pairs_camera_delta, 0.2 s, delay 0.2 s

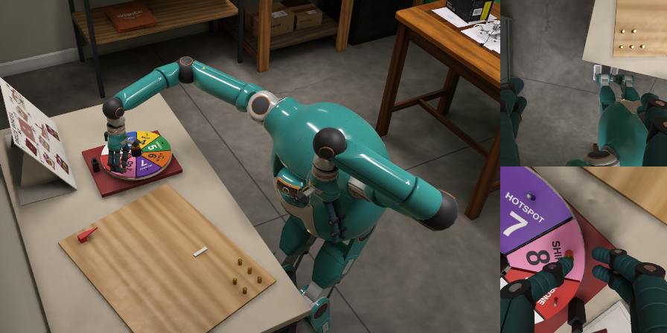R -452 -1 1994, -3 80 59, -28 56 -78, 20, tips 0 -20 146, 12 17 146, -12 17 147. L 166 125 1392, -3 74 67, -61 -54 58, 126, tips 0 75 145, 12 -74 147, -12 -74 147. Base. Camera 1426, 3 -75 -67

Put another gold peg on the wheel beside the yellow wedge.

R: position x=+71 y=+35 z=-54 rotation rx=-0.5 ry=-8.8 rz=-7.1 grip=-3 thumb thumb_x=+0 thumb_y=+3 thumb_z=-1 index index_x=+0 index_y=+0 index_z=+0 middle middle_x=+0 middle_y=+1 middle_z=+0 | L: position x=+1 y=+0 z=+0 rotation rx=+0.0 ry=+0.0 rz=+0.1 | base forward=+0 left=+0 turn_left=+0.0
